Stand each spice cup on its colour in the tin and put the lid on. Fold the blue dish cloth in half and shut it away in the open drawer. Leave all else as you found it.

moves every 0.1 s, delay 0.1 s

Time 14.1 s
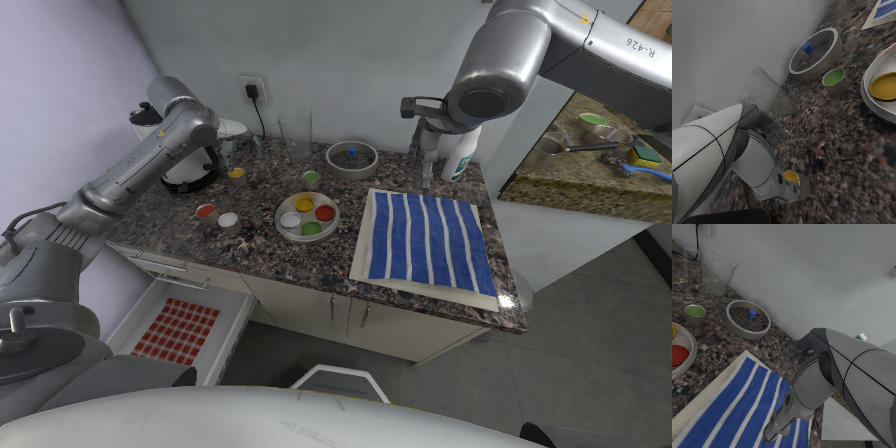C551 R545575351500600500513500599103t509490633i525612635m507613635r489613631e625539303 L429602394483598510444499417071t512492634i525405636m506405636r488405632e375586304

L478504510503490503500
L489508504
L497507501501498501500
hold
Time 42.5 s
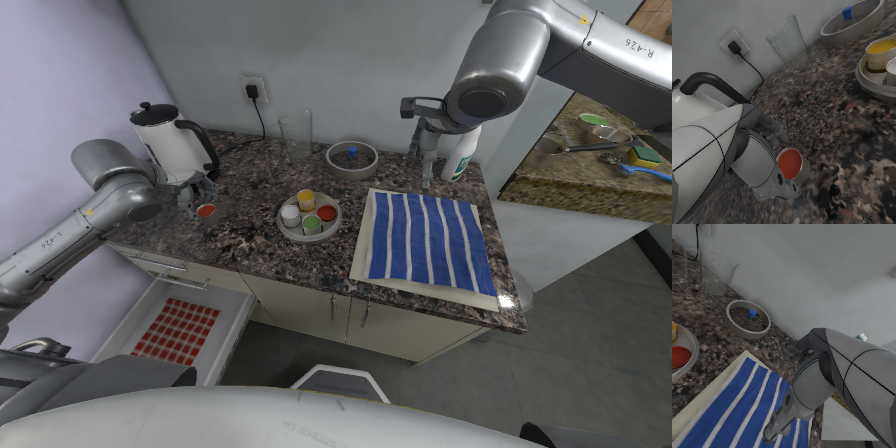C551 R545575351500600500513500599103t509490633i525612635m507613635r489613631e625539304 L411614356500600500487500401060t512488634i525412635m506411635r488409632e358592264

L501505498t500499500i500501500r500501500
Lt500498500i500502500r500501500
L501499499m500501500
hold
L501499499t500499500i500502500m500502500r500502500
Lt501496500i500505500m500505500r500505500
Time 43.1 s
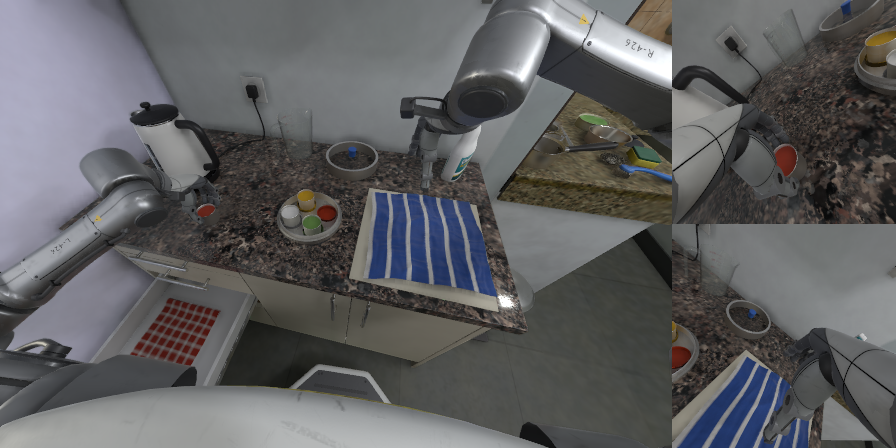C551 R545575351500600500513500599103t509490633i525612635m507613635r489613631e625539304 L411617356500600500487500401055t513485634i525414635m506413635r489413632e358594263

Lt501495500m500505500r500505500
Li500505500m500505500r500506499
Lt501496500i500505500m500505500r500506499
Lt500501500i500505500m501500500r500505500
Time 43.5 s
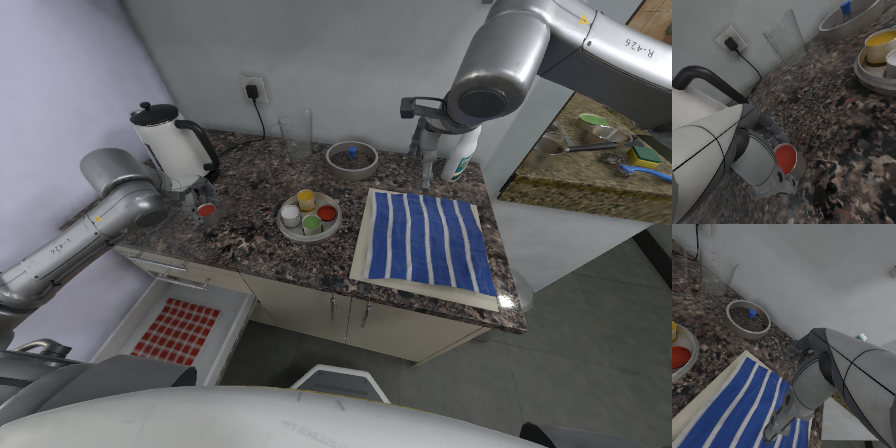C551 R545575351500600500513500599103t509490633i525612635m507613635r489613631e625539304 L412617356500600500487500401047t513481634i525419635m506418636r489419632e358594263

Li500502500m500499500r500504500
Lt501491499i500503499m500503499r500503500
Lt502482497i499507498m500506498
Lt502477495i499511497m500507498
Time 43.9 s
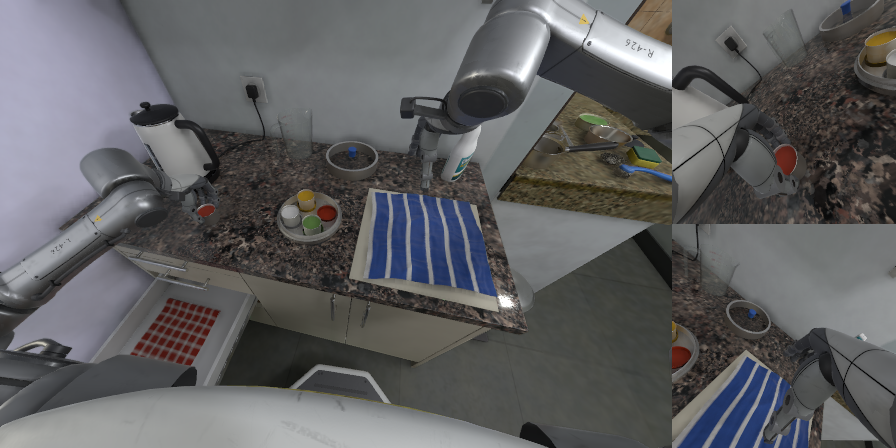C551 R545575351500600500513500599103t509490633i525612635m507613635r489613631e625539304 L412617356500600500487500401045t513482634i525422635m506418635r489425631e358594263

Lt502479496
Lt501479496i499513498m500509499r500501500
L501497499t501479496m500509498
L501491499t501479496
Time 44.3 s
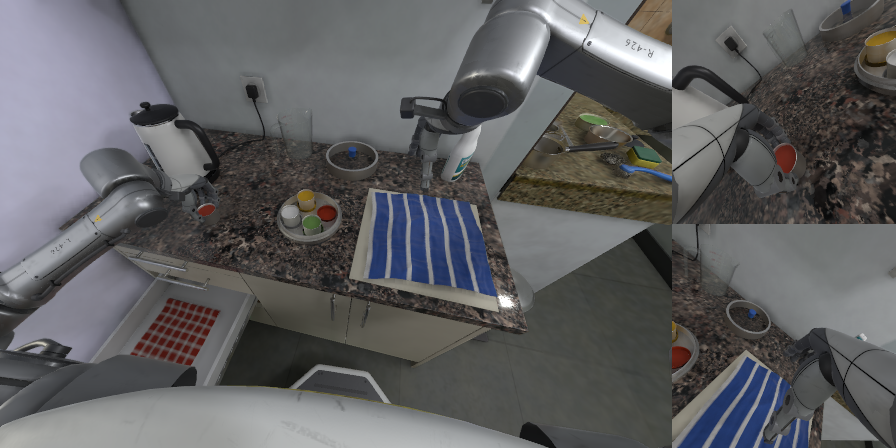C551 R545575351500600500513500599103t509490633i525612635m507613635r489613631e625539304 L412617356500600500487500401043t514479634i525422635m507419635r489426631e358594262

L501484499t501479496
L504473501t501479496
L509465505499499501500t501479495
L518470514499498500500t501479495m500508498
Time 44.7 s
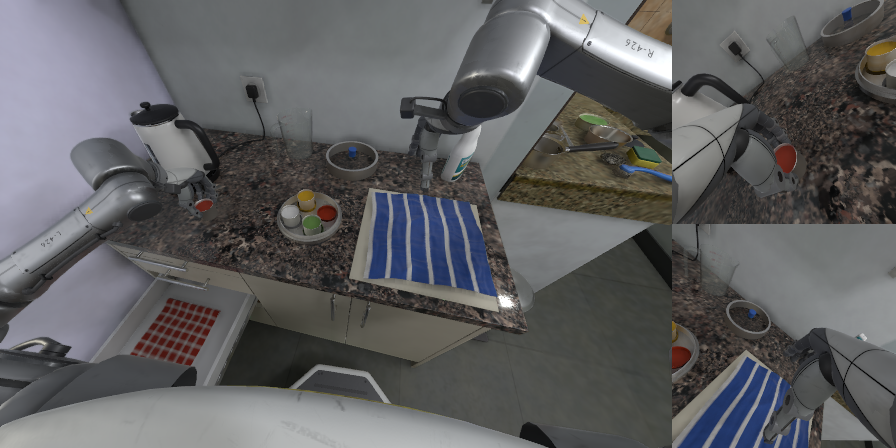C551 R545575351500600500513500599103t509490633i525612635m507613635r489613631e626539304 L412610357500600500487500401042t514479634i525422636m507419636r489426631e357590265

L528480521500497500500t501479495
L537489526500497500500t501479496e523505551
L543494527500496500500t501479496
L548497520501496500500t501479496
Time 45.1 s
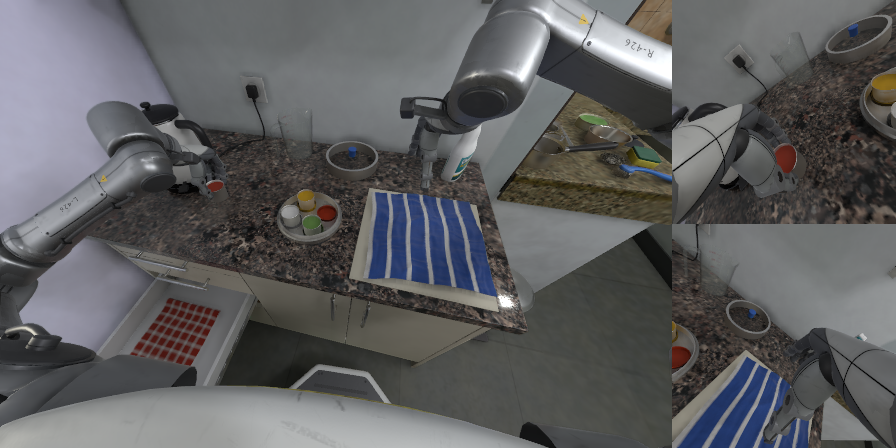C551 R545575351500600500513500599103t509490633i525612635m507613635r489613631e625539304 L423601365500600499491499400042t514479634i525422636m507419636r489426631e363587284

L552497509501496500500t501479495
L552498495501495500500t501479495
L551498485501495500500t501479495e530503532
L550497480500496499500t501479496e523487531
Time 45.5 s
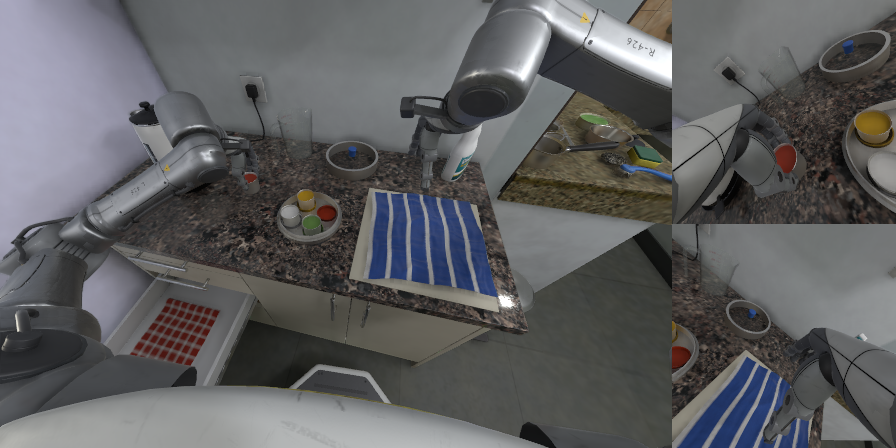C551 R545575351500600500513500599103t509490633i525612635m507613635r489613631e625538303 L445600370499600499498499400042t514479634i525422636m507419636r489426631e377591303

L550497480500497499500t501479496e520476532
L550498483500496500500t501479496e526472536
L551498487499496500500t501479496e533470538
L552498493499496499500t502479495e539467537
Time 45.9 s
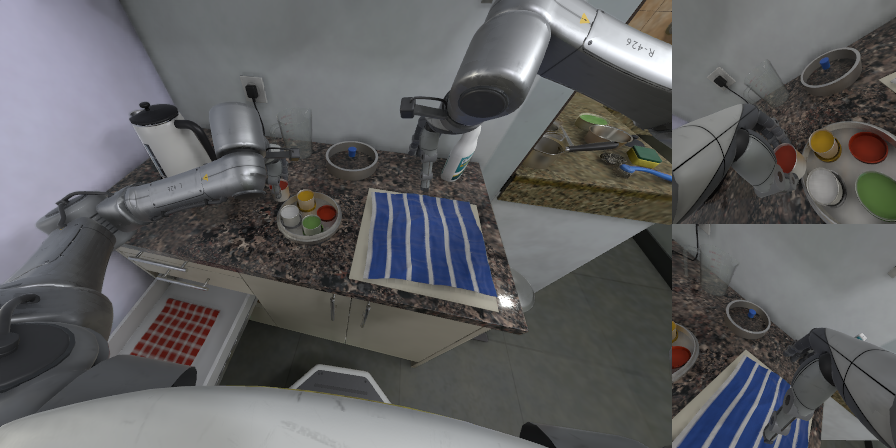C551 R545575351500600500513500599103t509490633i525612635m507613635r489613631e625539304 L467600363499600500504500400042t514479634i525422636m507419636r489426631e388582318

L552498498500495499500t502479495e541467534
L544500501500496499500t502479495e538469527
L534501501500497499500t501479496e529474519
L519505500t501479496e517484510
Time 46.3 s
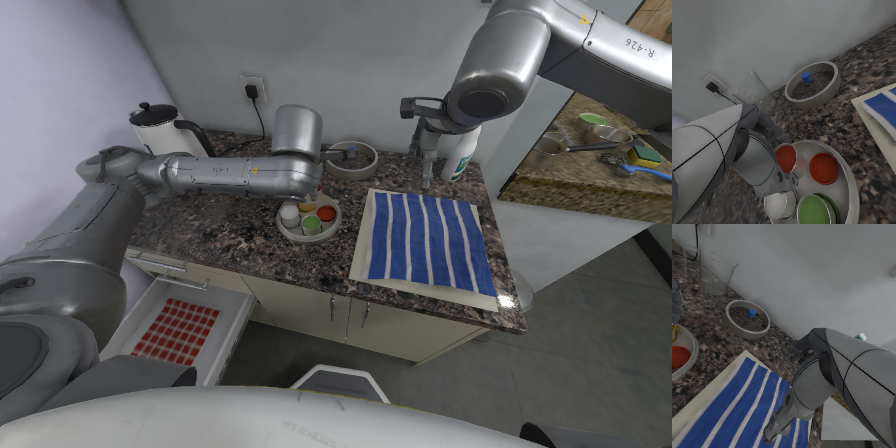C551 R545575351500600500513500599103t509490633i525612635m507613635r489613631e625539303 L488600362499600500511500401042t514479634i525422636m507419636r489426631e404568333

L508508499t501479496e505493503
L501506499t502479496
Lt502479496
Lt502479495
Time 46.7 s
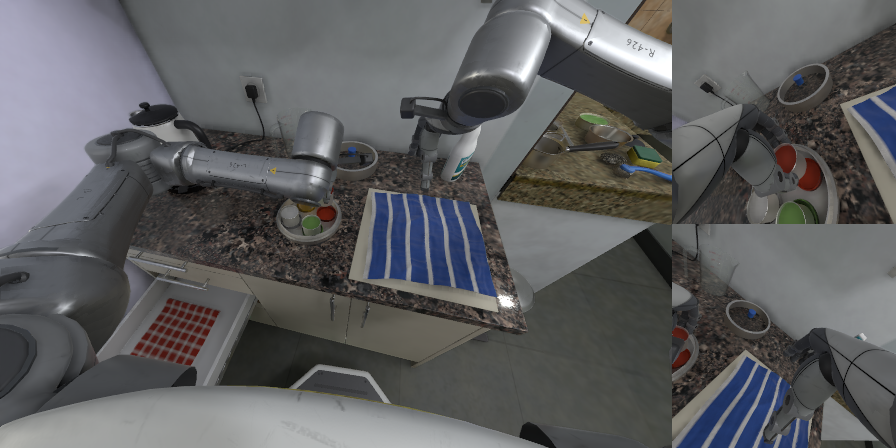C551 R545575351500600500513500599103t509490633i525612635m507613635r489613631e625539303 L494603362500600500513500401042t514479634i525422636m507419636r489426631e409564335

L500499499500500500500t502479495
L500500499t502479496
L501506498t502479496e501496501
L501514498t502479496e500493501
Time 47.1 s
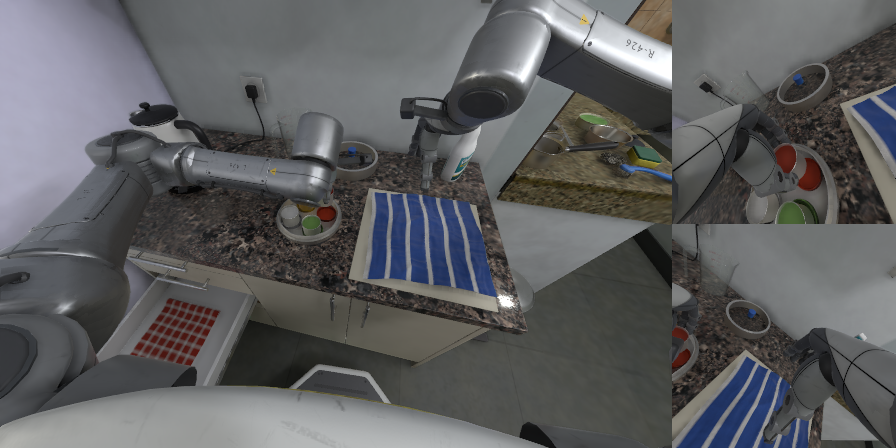C551 R545575351500600500513500599103t509490633i525612635m507613635r489613631e625539303 L494603362500600500513500401042t514479634i525422636m507419636r489426631e409564335

L501520498t502479496e501501500
L502523497t502479496
L501520497t502479496
L500514498t501484497i499509498m500506499
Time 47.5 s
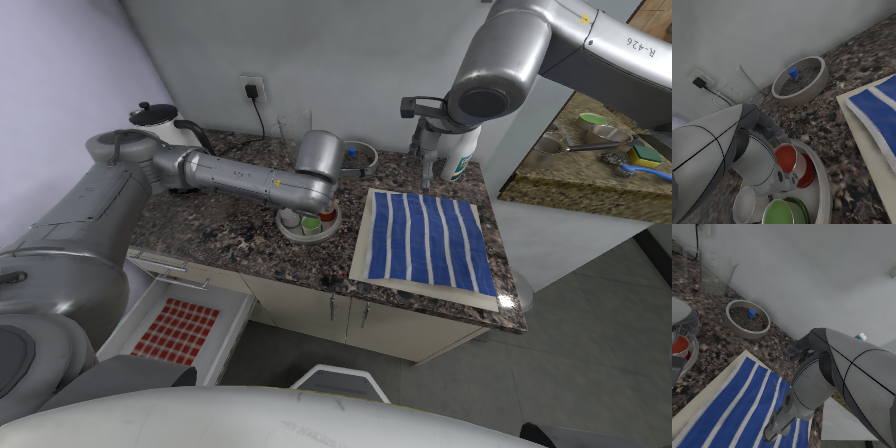C551 R545575351500600500513500599103t509490633i525612635m507613635r489613631e625539303 L495611361500600500513500401042t514479634i525422636m507419636r489426631e409564335

L500507499t500495499i500503499m500502499
Lt500501500i500499500m500499500
Lr500499500
Li500499500m500499500r500498500
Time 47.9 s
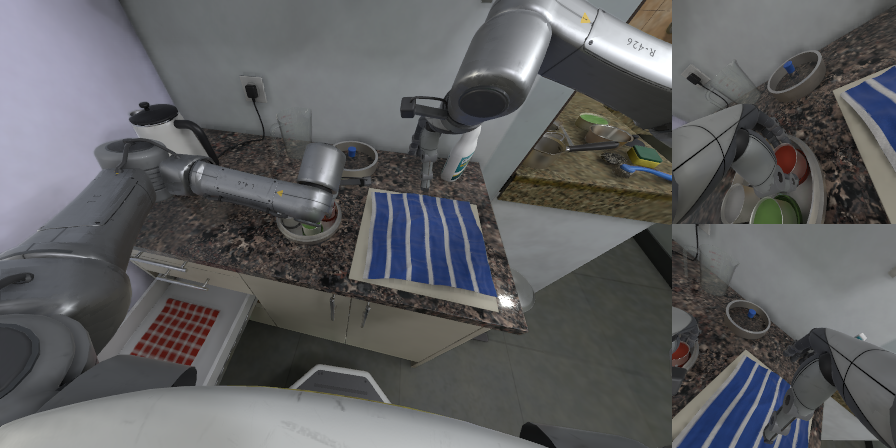C551 R545575351500600500513500599103t509490633i525612635m507613635r489613631e625539303 L495616361500600500513500401046t513481634i525421636m507418636r489426631e409567335

Lt500501500i500499500m500499500r500498500
Lt500502500i500497500m500497500r500496500
Lt499505500i500493500m500495500r500493500
Lt500503500i500495500m500497500r500491500
Lt500501500m500500499r500493500
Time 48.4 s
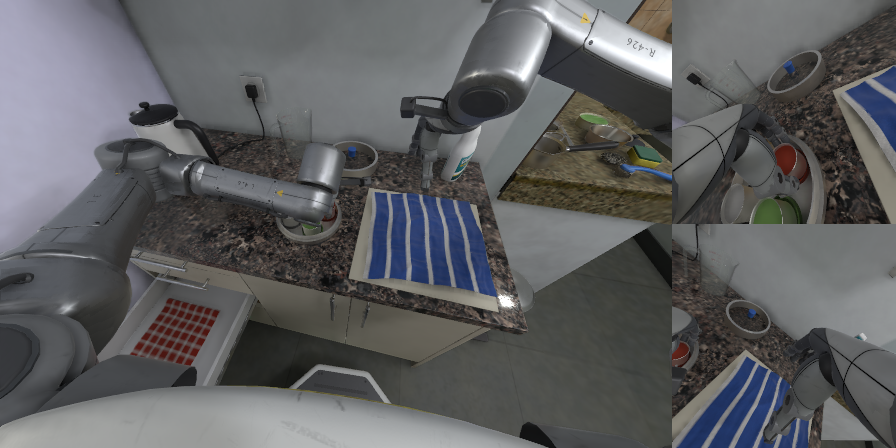C551 R545575351500600500513500599103t509490633i525612635m507613635r489613631e625539303 L495616361500600500513500401054t513485634i525415636m507413636r489419631e409567335

Lt500499500m500501500
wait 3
L499499499
L498499499
hold
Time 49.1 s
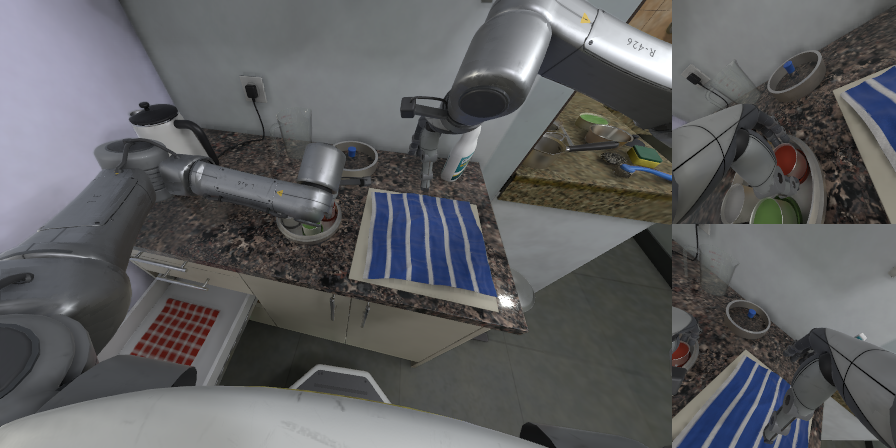C551 R545575351500600500513500599103t509490633i525612635m507613635r489613631e625539303 L495616361500600500513500401054t513484634i525415636m507414636r489414631e409567335

hold
hold
L500492499
L500484500
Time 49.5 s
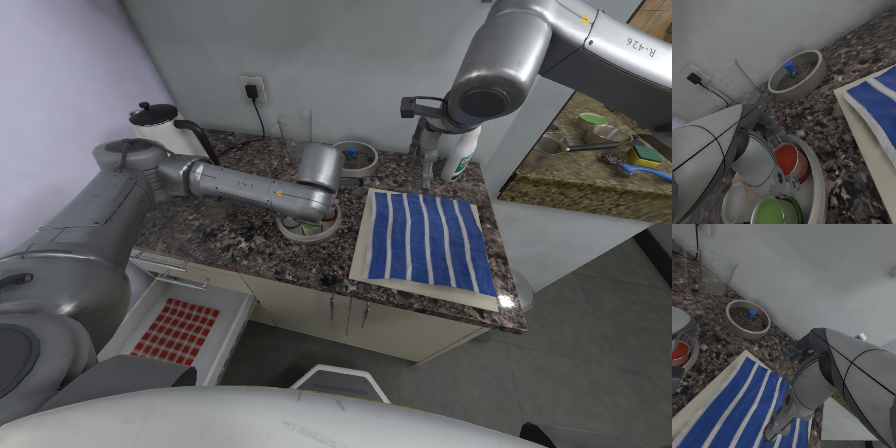C551 R545575351500600500513500599103t509490633i525612635m507613635r489613631e625539303 L495615361500600499513499401054t513484634i525415636m507414636r489414631e409567335

L501475504500501500500
L503469510500502500500t500498500i500502500m500502500r500502500e502478504
L508474523500505500500t501495500i500505500m500505500r500505500
L512483535500508500500t500494499i499503499m500502499
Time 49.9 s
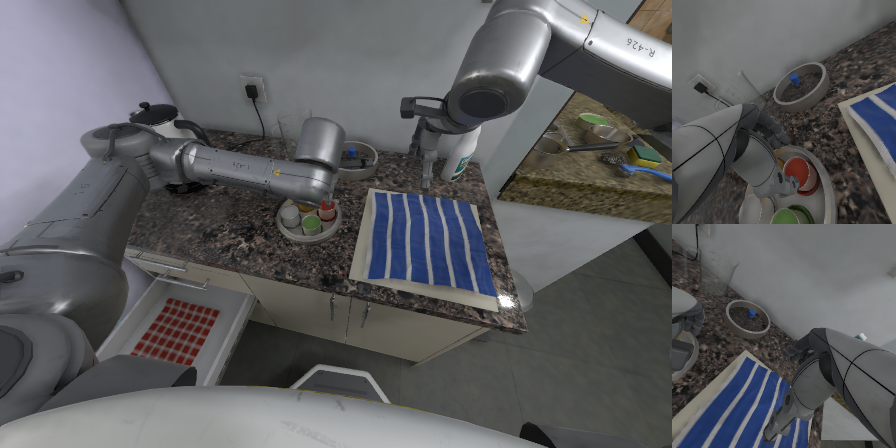C551 R545575351500600500513500599103t509490633i525612635m507613635r489613631e625539303 L496605365500600500510500401052t513483634i525416636m507415636r489415631e409561336

L514491543500510500500t500499500i500501500m500501500r500501500
L516494548501511500500t500501500i500501500r500501500
L516496550501512499500t500493500i500505500m500503500e516495506
L516496550501512499500t500499500i500501500m500502500e517493506
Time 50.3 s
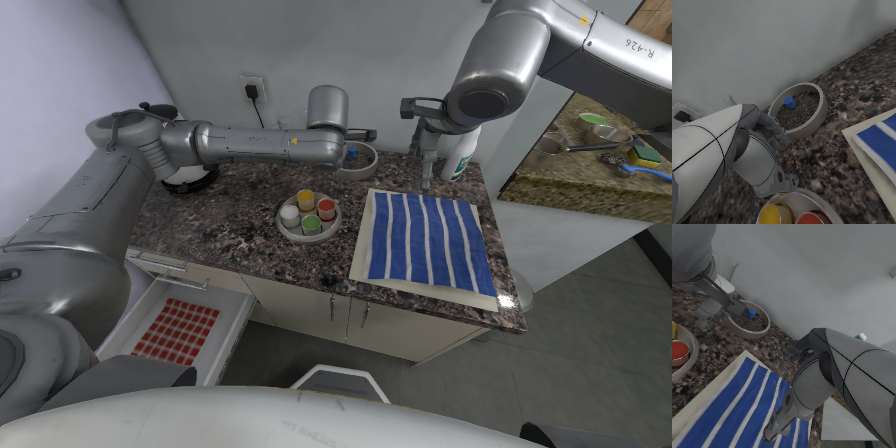C551 R545575351500600500513500599103t509490633i525612635m507613635r489613631e625539303 L502601385499600499495499400046t513480634i525419635m507417636r489418631e413557338

L516496550501511499500t500495500i500502500m500502500
L516495550502511499500t500503500i500498500m499500500
L516496550502512499500m499500500
L515496548502511499500m500499500
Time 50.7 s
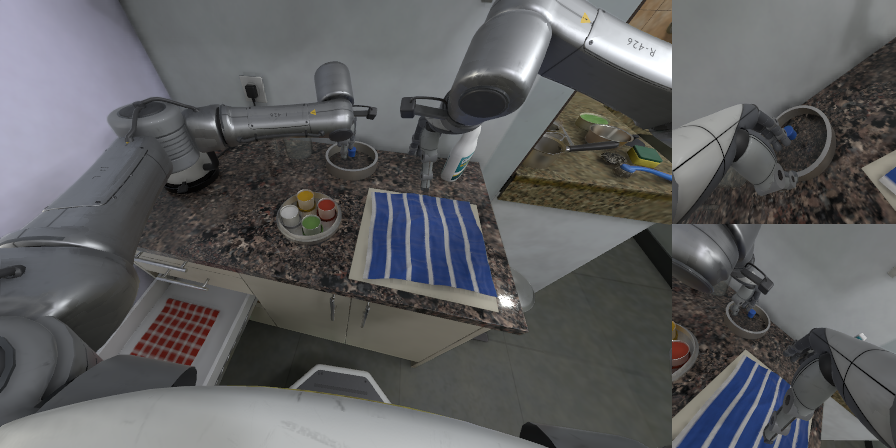C551 R545575350500600500513500599103t509490633i525612635m507613635r489613631e625538303 L509599407499600498478498403041t514478634i525420635m506420635r489419631e422554341

L513498542502509499500t500501500m501500500
L511499533502508499500
L506504519
L502508508501502500500
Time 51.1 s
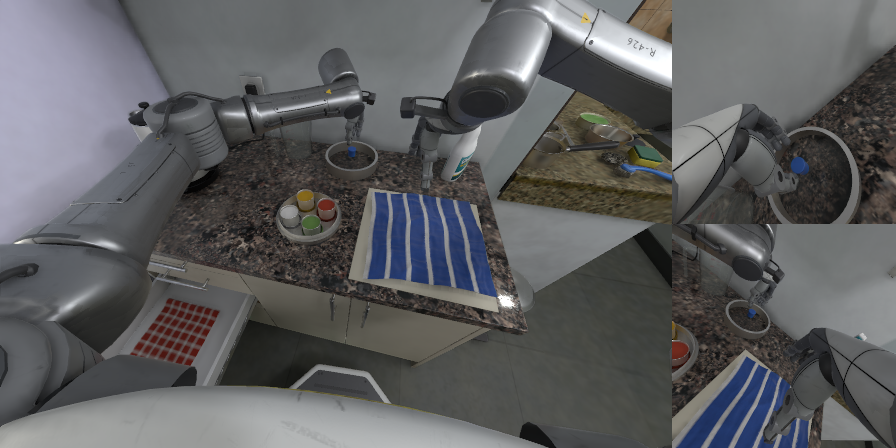C551 R545575350500600500513500599103t509490633i525612635m507613635r489613631e625538303 L515599424500600499465499406044t514479634i525419635m507419635r489419631e436553343

L499506502501501500500
L499502500
hold
hold
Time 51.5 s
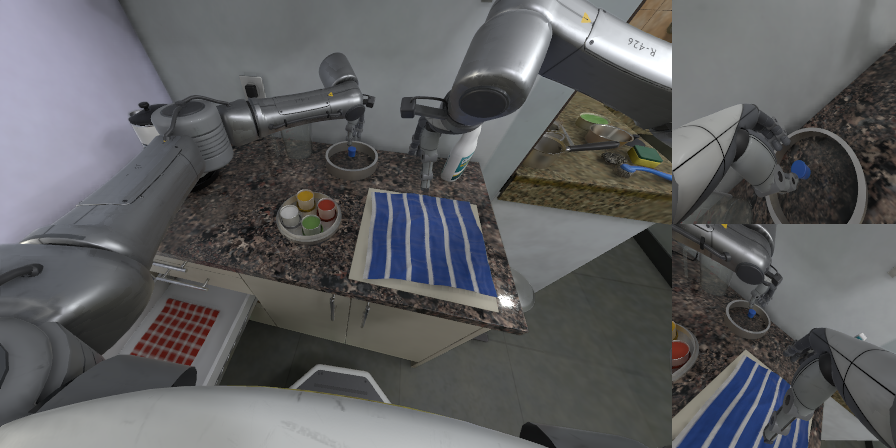C551 R545575350500600500513500599103t509490633i525612635m507613635r489613631e625538303 L515601425500600500464500407044t514479634i525419635m507419635r489419631e438555343

L499504498t500499500i500501500m500502500r500502500
L499511497t501495500i500505500m500505500r500505500e502503500
L498519497r500504500e501509499
L497522497i500502500m500501500
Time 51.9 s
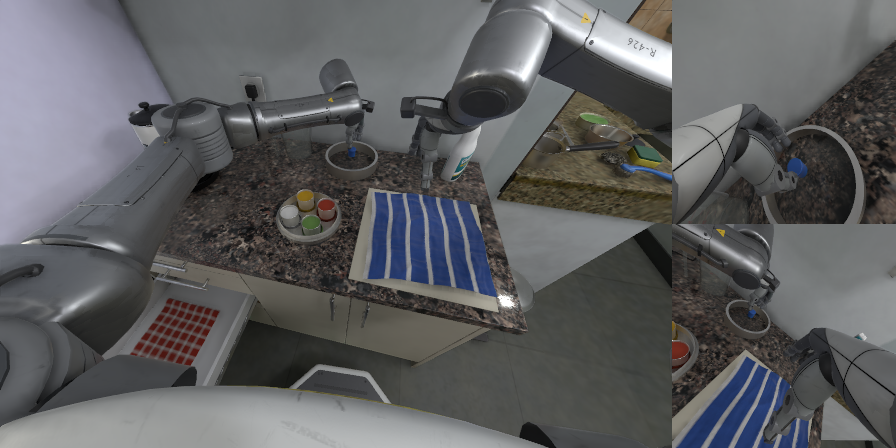C551 R545575350500600500513500599103t509490633i525612635m507613635r489613631e625539303 L515605425500600500464500407038t514476634i525422635m507423635r489423631e437555343

L498520497t501488498i499506499m500504499
L499513497t500499500i500501500m500501500
L499507498t500495499i500504499m500503499
Lt499505501i500498500m500499500
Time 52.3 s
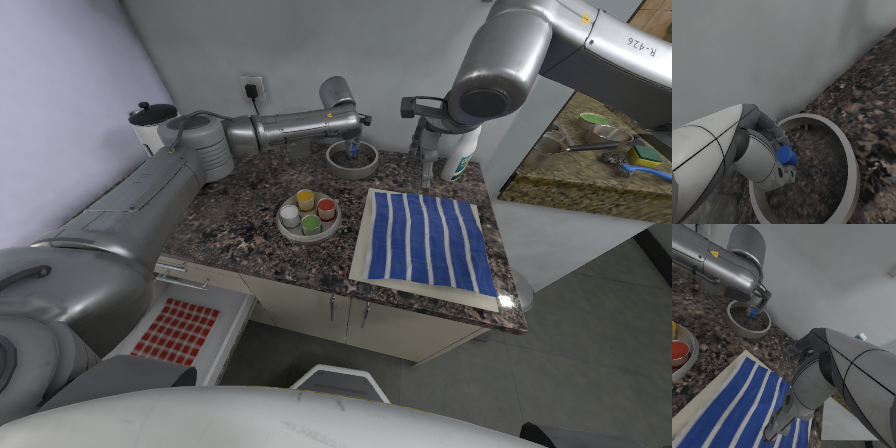C551 R545575350500600500513500599103t509490633i525612635m507613635r489613631e625538303 L514613424500600500464500407028t515470633i525426635m507426635r489423631e437560342

Li500498501
hold
Lt500499500i500500501m500501500r500501500
Lt501495500i500504499m500504500r500505500
Li500507499
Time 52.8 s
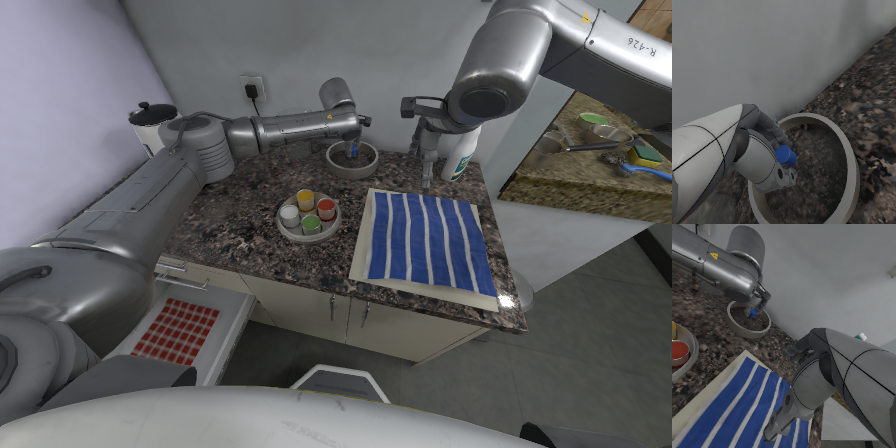C551 R545575350500600500513500599103t509490633i525612635m507613635r489613631e625538303 L514613424500600500464500407032t515473634i525425636m507425635r489424631e437561342

Li500506500m500504501r500505500
Lt500497500m500504500r500505500
Lt500501500i500499500m500505500r500505500
Lm500505500r500505500
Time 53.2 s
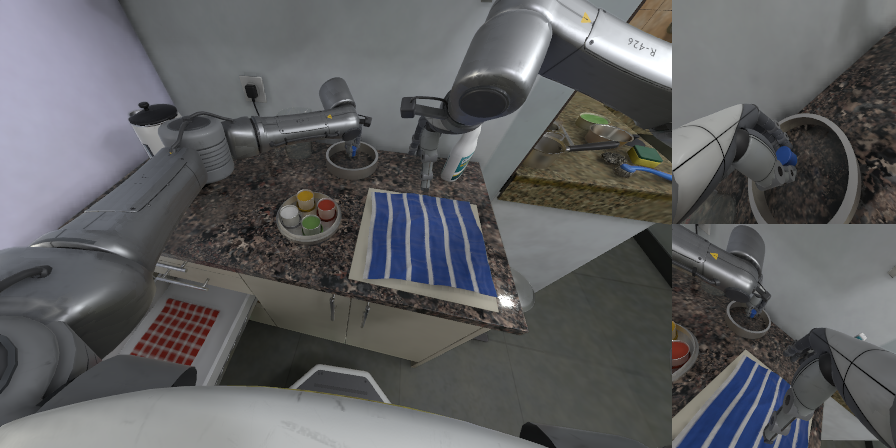C551 R545575350500600500513500599103t509490633i525612635m507613635r489613631e625538303 L514613424500600500464500407022t515469634i525430636m507430635r489430631e437561342

Lt500494499i500505499m500501500r500505500
Lt502483495i499511497m499502498
Lt502484496i499509498
Lt501483495i499510497m500504498
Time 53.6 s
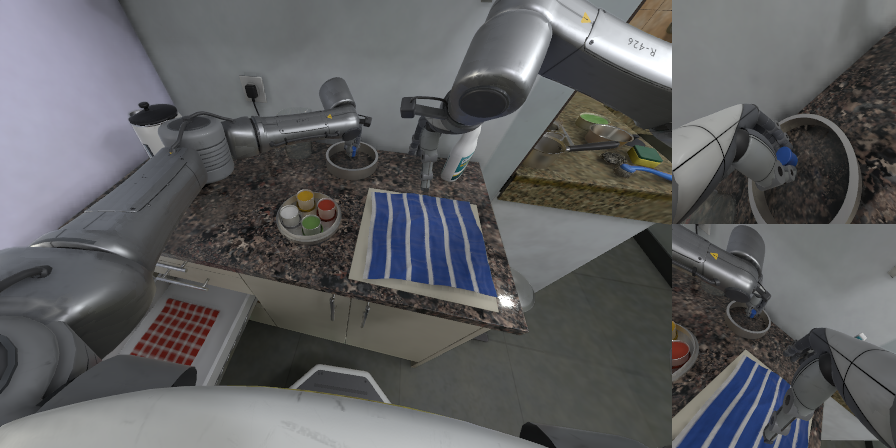C551 R545575350500600500513500599103t509490633i525612635m507613635r489613631e625538303 L514613424500600500464500407020t515468634i525432635m507432635r489437631e437561342

Lt501481494i498512496m500505498
L500497499t502480493i498513496m500506498
L500492499t502480493
L499484498t501480494
L498472495501501500500t501479493i498515495m500507497
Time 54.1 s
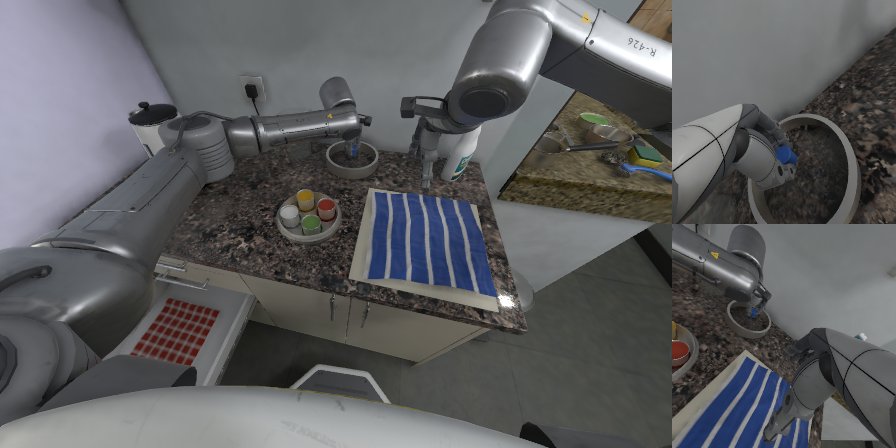C551 R545575350500600500513500599103t509490633i525612635m507613635r489613631e625538303 L515612424500600500464500407018t516466633i525431635m506432635r489437631e437560342

L495463491t502476492i498517494m500508497
L490467481500503500500t502473490i498519494m500509497e480483498
L485476471499505500500t502472489i497519493m500509496e472487497
L480487462499506500500t502472489i497519493e463495493
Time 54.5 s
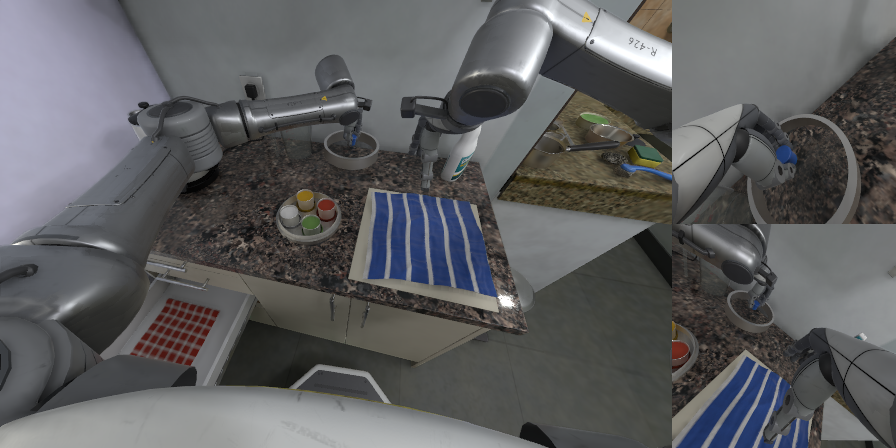C551 R545575350500600500513500599103t509490633i525612635m507613635r489613631e625538303 L513599420500600501461501408018t516466634i526432636m507432635r489437631e430553342

L477494456499506500500t502472489e457498489
L476499453499507500500t502472489e457500486
L476499452499507500500t502472489e459502485
L476498452499507500500t502472489e461497484
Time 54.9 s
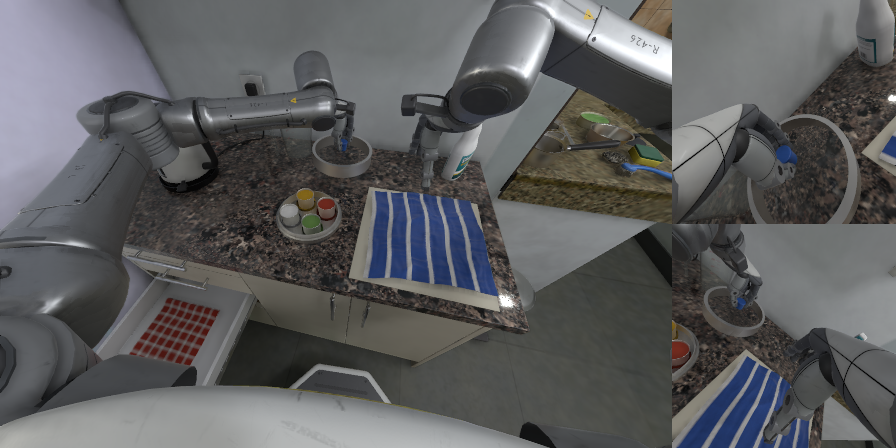C551 R545575350500600500513500599103t509490633i525612635m507613635r489613631e625538303 L504596402500600501453501412018t516466634i526432636m507432635r489437631e412552338

L476500452499508500500t502473489
L477498453499508500500t502473489
L477498453498507500500t502473490
L476499452498507500500t502473490
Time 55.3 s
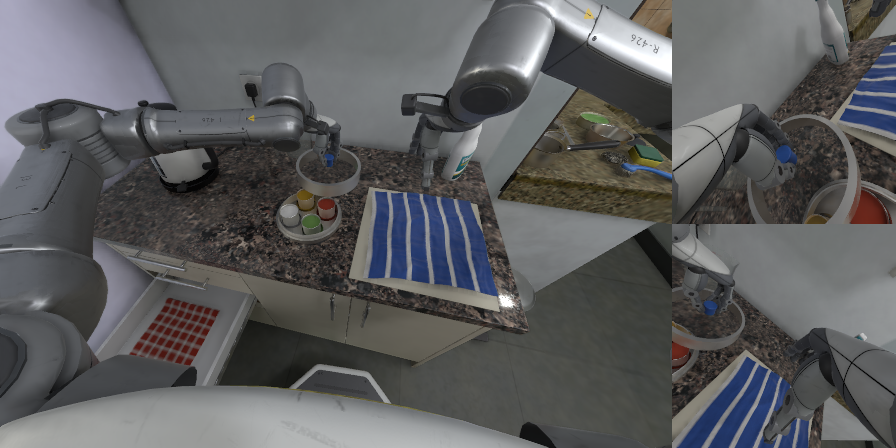C551 R545574350500600500513500599103t509490633i525612635m507613635r489613631e625538303 L494595382501600502443502418018t516466633i526432636m507432635r489437631e395550329

L477499453499507500500t502473489
L480500460499506501500t502473489
L485501468499505501500t502473489
L491504480499504500500t502473490
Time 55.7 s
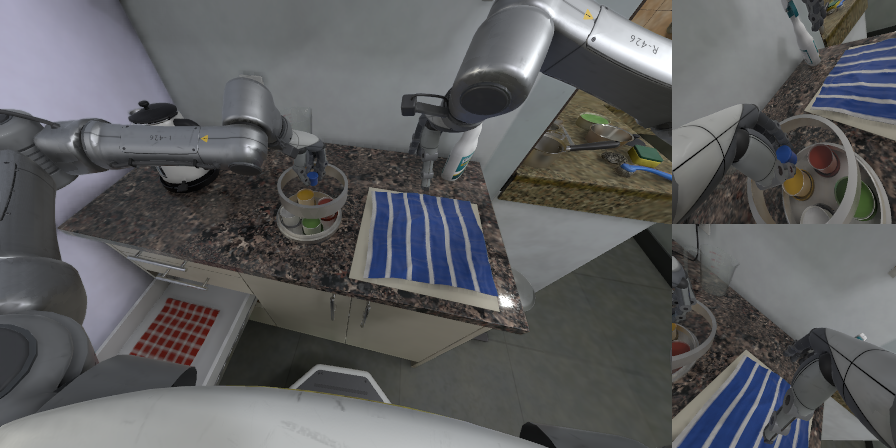C551 R545574351500600500513500599103t509490633i525612635m507613635r489613631e625538303 L484595363500600502436501423018t516466634i526432636m507432635r489437631e381549320

L496507490t502473490i497520493
L499505496t502473489
L500501498499500500500t502473489
Lt502473489
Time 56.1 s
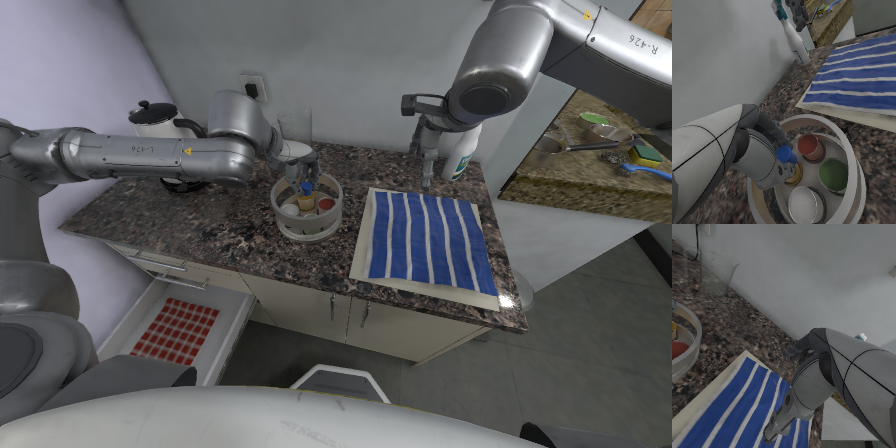C551 R545574351500600500513500599103t509490633i525612635m507613635r489613631e625538303 L482597358501600501433501426018t516466634i526432636m507432635r489437631e378550316

Lt502473489
L501499499t502473489
L500505499500500499500t502473489e500502500
L499512498500500498500t502473490i496520492
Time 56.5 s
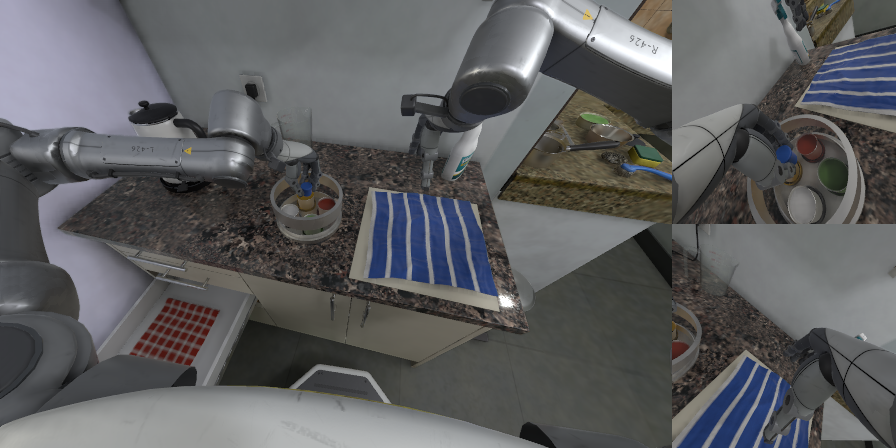C551 R545574351500600500513500599103t509490633i525612635m507613635r489613631e625538303 L482598358501600500433501426018t516466633i526432636m507432635r489437631e378550316

L498516497t502473490
L498518497500500498500t502473490i497520492
L499515498t502473489m500509497
L500513499t502472489
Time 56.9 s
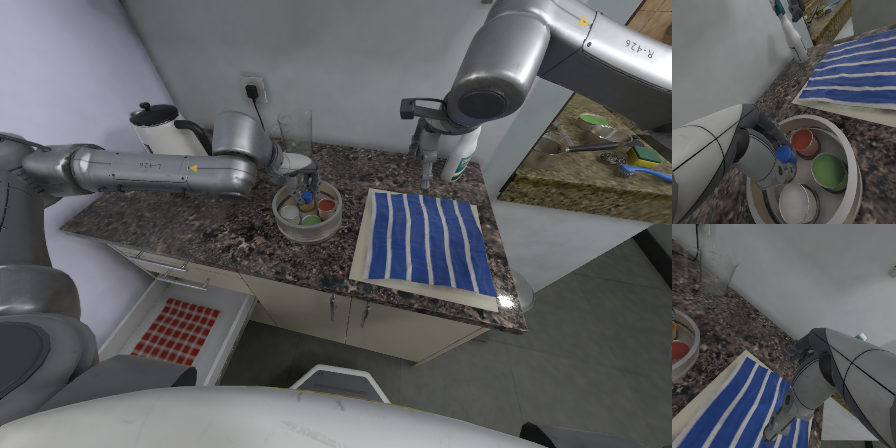C551 R545575351500600500513500599103t509490633i525612635m507613635r489613631e625539303 L481606357503600500433502426018t516466634i525432636m507432635r489437631e376555315

L501512499501500500500t502472489
L501509498t502473489
L500508498t502473490m499508497
Lt501473490
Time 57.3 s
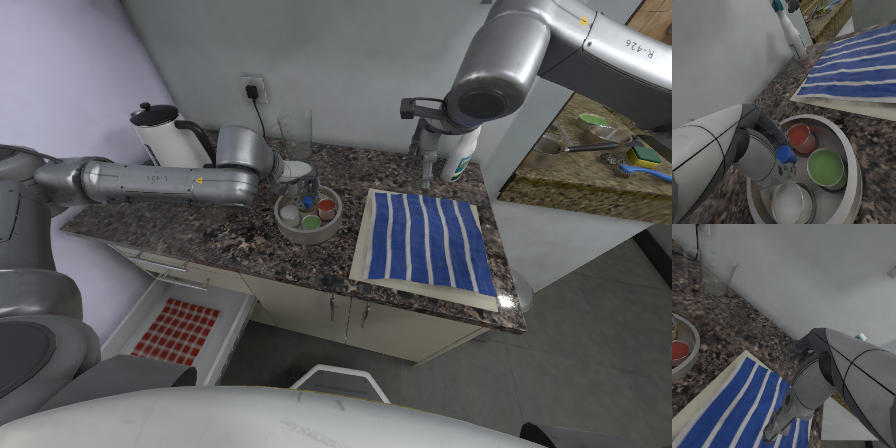C551 R545575351500600500513500599103t509490633i525612635m507613635r489613631e625539304 L481610358504600502433504426017t516466633i525432635m507432635r489437631e376559314

Lt501473490
Lt501473490
Lt502478493i498513496m500506498
L499504498t501493498i499505499m500502499
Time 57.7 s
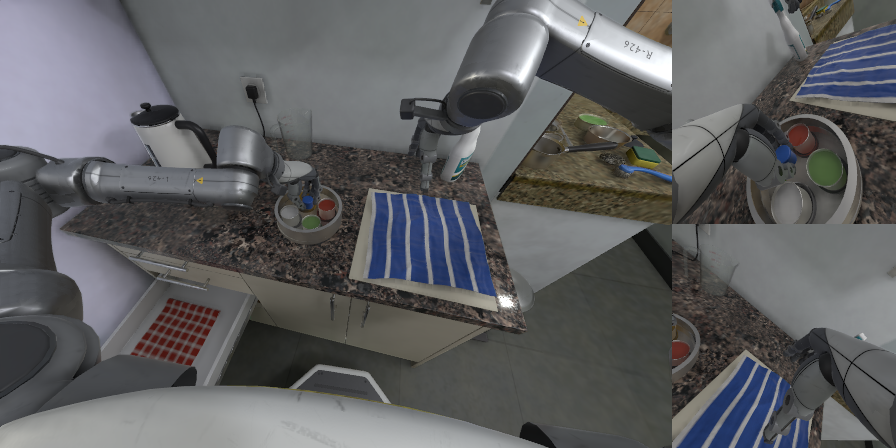C551 R545576351500600500513500599103t509490633i525612635m507613635r489613631e625539304 L481610358504600502433504426017t516466633i525432635m506433635r489437631e376559315

L499499498t500501500i499500500m500499500
L500498498i500500499r500499500
Lt500500499i500500499r500498500
Lt500500499i500499500m500499500r500498500
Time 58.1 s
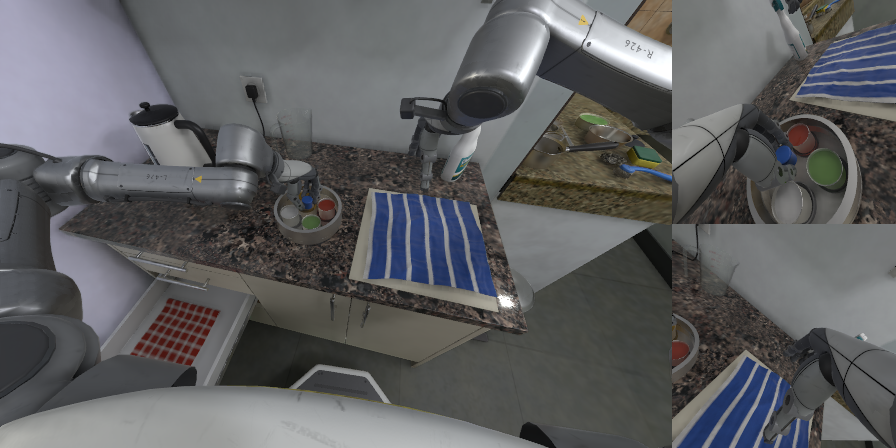C551 R545575351500600500513500599103t509490633i525612635m507613635r489613631e625539303 L481609357504600501433503426021t516468634i525430635m506431635r489437631e376558314

Lt500502500i500497500m500497500r500496500
Lt499506501i500493500m500493500r500491500
Lt499508501i500493500m500492500r500488500
Lt499505500r500490500
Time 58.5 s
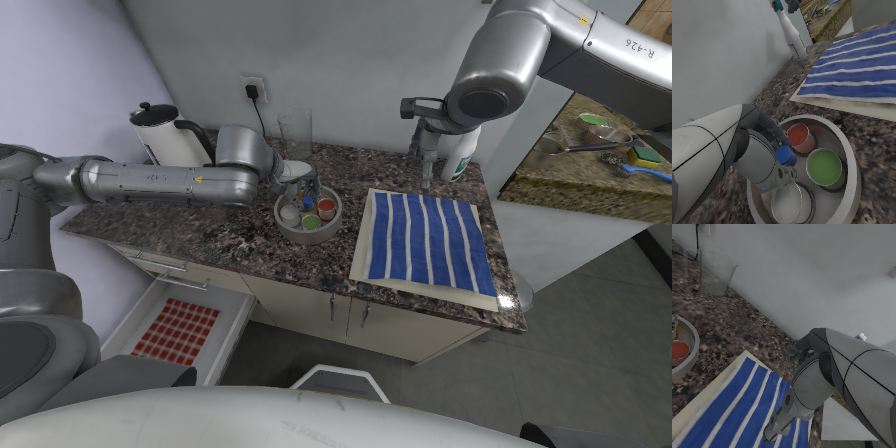C551 R545575351500600500513500599103t509490633i525612635m507613635r489613631e625539303 L481609357504600501433503426031t515472634i525425635m506426635r489429631e376559314

L500499499t500502500m500498500r500495500
R501500498t500501500i500499500m500498500r500498500 L500498499t500501500r500498500
R506503497t501505501i500495501m500495500r500495500 L500492499t499504500i499497500m500496500r500496500
R513508496t501508500i500492500m500492500r500492500 L501484499
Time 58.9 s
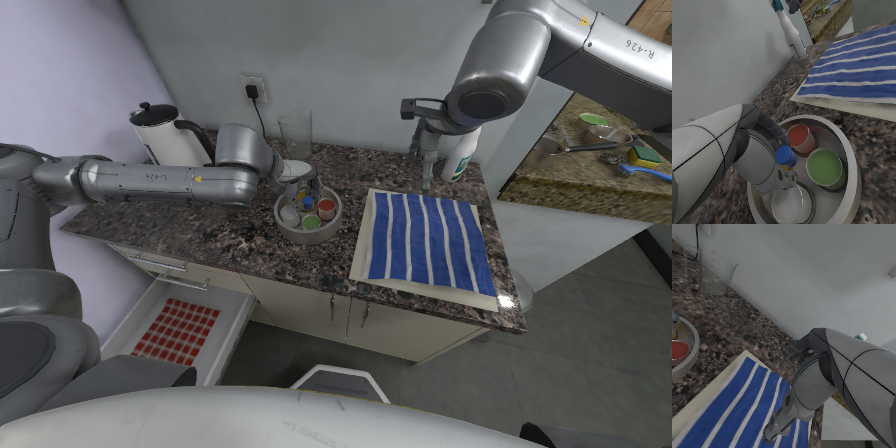C551 R546576350500600500513500599103t509491633i525611635m507611635r489612631e625539303 L481609357504600501433503426038t514476634i525422635m506422635r489421631e376558314

R525516493t502509500i500491500m500490500r500490500 L505474498500499500500i500497500
R535522490501501500500t502510500i500491500m500490500r500490500 L511470497500497501500
R541526489t501505500i500495500m500490500r500495500 L523478495500493501500e523491522
R543528489t501505500i500496500m500495500r500495500 L534490493500489501500t500502500i500499500m500499500r500498500
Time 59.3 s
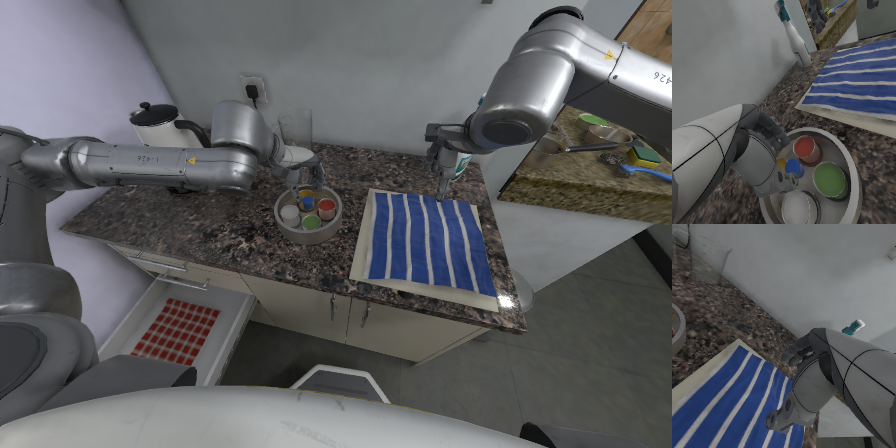C551 R557584348500600501513499599079t511503634i525599636m506599635r489599631e634542295 L485598357504600501436503423045t514479634i525418635m506418635r489418631e378553316

R544529489500501500500t501504500i500496500m500496500r500495500 L544501492500486501500t499505500i500495500m500495500r500495500
R544528488501501500500t500504500i500499500m500499500r500496500 L550508491500484501500t499508500i500492500m500492500r500492500
R543528488t501515500i500493500m500495500 L552512490500483501500t498510500i500490500m500490500r500490500
R541528489501501500500t500501500i500498500m500499500 L552512490501483501500
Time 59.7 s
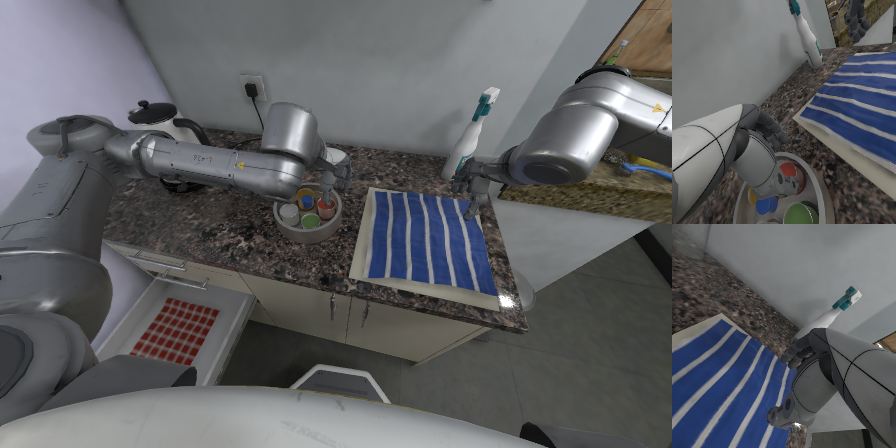C551 R576596343500600501514498599070t512508634i525595636m506594635r489594631e647545275 L504599354502600501454502411058t513486634i525412636m506412635r489411631e398556331

R535529490 L551512490501484501500
R526528492m500502500 L549512490501485500500e570511514
R514523495 L541515492500487500500
R504517498 L530518494500490500500
